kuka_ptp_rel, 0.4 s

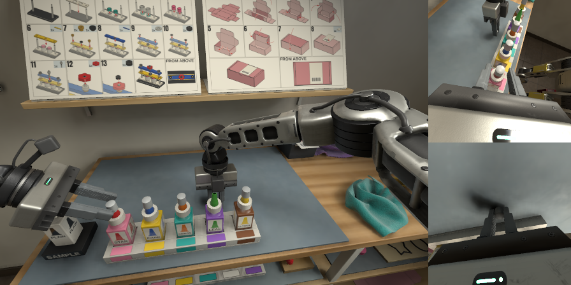R joints 97 14 -117 75 -68 73 53, 469 -62 24, -17 0 -98, 1 -100 0, 18. L joints 63 76 -64 118 -60 55 -49, 394 175 152, 13 -75 -64, -98 -18 0, 35. Torso joints 417. Base. Camera 129 -12 452, 84 -11 -53, -13 -99 0

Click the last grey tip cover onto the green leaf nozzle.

R: PTP_REL {A1 0.49, A2 -0.03, A3 0.28, A4 0.03, A5 0.32, A6 0.52, A7 0.05}
R: GRIP(10.9)
L: PTP_REL {A1 10.40, A2 -4.70, A3 1.97, A4 -0.37, A5 -6.58, A6 14.79, A7 14.09}
L: GRIP(75.2)
